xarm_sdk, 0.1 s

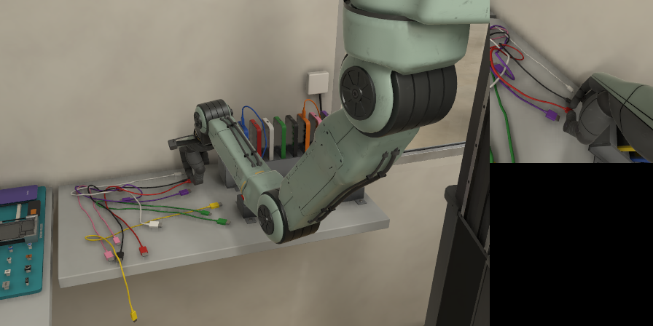R 394 -626 870, 0 0 -100, 36 -93 0, 0, tips 22 43 128, 25 69 130, 8 54 76, -14 51 67. Camera 285 672 1612, -2 -88 -47, -100 2 -1
arm.set_servo_cartesian([394.4, -625.9, 869.7, 179.9, 0.2, 21.1])
arm.set_gripper_position(0)
arm.move_thumb(22.4, 43.0, 128.5)
arm.move_index(24.6, 69.0, 130.0)
arm.move_middle(8.2, 53.8, 75.7)
arm.move_ring(-13.6, 51.4, 67.4)

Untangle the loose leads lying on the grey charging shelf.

arm.set_servo_cartesian([394.4, -625.8, 869.4, 179.9, 0.2, 21.1])
arm.move_thumb(23.5, 53.9, 122.9)
arm.move_index(26.1, 59.2, 125.4)
arm.move_middle(8.2, 53.8, 75.9)
arm.move_ring(-13.6, 51.4, 67.3)
